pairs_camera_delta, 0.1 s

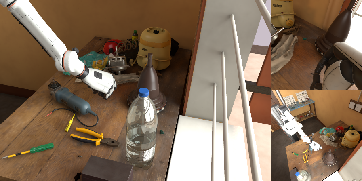R -159 13 1242, -4 58 81, 100 1 5, 0, tips 25 55 154, 26 76 157, 10 62 93, -14 58 83, -31 58 75. Base. Camera 1511, 3 -83 -56

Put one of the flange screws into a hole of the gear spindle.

position x=+3 y=-49 z=-33 rotation rx=-0.1 ry=-0.2 rz=+0.0 thumb thumb_x=+0 thumb_y=+3 thumb_z=-1 index index_x=+0 index_y=-3 index_z=-1 middle middle_x=+0 middle_y=+1 middle_z=+0 ring ring_x=+0 ring_y=+2 ring_z=-1 little little_x=+0 little_y=+0 little_z=-1 | base forward=+0 left=+0 turn_left=+0.0
